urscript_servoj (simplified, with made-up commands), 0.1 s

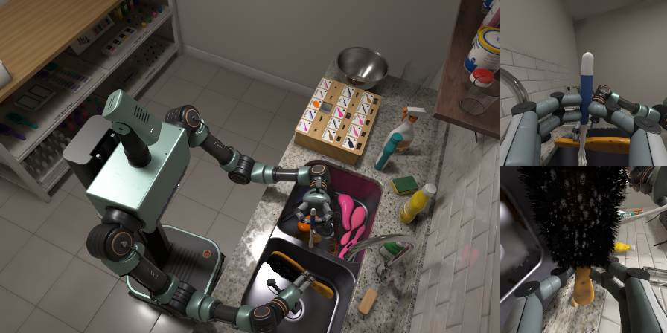R joints 31 6 91 60 -83 -50, 642 -87 1020, 41 80 -43, 18 40 90, 21, tips 0 -21 145, 12 20 146, -12 15 146. L joints 37 4 78 106 -81 13, 604 44 1166, 7 -96 26, -98 -12 -18, 7, tips 0 14 129, 12 -10 130, -12 -9 130. Torso joints 687. Base. Camera 528 -468 2193, -15 53 -84, 94 33 4
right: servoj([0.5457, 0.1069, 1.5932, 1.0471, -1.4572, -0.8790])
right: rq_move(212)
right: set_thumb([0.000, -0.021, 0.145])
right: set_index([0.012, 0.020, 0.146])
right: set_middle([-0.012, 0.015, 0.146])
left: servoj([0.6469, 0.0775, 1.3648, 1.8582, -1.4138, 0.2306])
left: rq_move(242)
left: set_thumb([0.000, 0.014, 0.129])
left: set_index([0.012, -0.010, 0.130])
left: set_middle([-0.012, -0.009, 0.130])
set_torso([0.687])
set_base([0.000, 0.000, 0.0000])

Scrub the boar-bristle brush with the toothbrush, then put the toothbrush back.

right: servoj([0.6570, 0.0053, 1.3194, 1.0610, -1.4328, -1.0933])
right: rq_move(242)
right: set_thumb([0.000, 0.008, 0.131])
right: set_index([0.012, -0.002, 0.137])
right: set_middle([-0.012, -0.012, 0.133])
left: servoj([0.6475, 0.0776, 1.3635, 1.8579, -1.4148, 0.2289])
left: rq_move(255)
left: set_thumb([0.000, -0.001, 0.117])
left: set_index([0.012, 0.000, 0.126])
left: set_middle([-0.012, 0.001, 0.125])
set_base([0.000, 0.000, -0.0002])
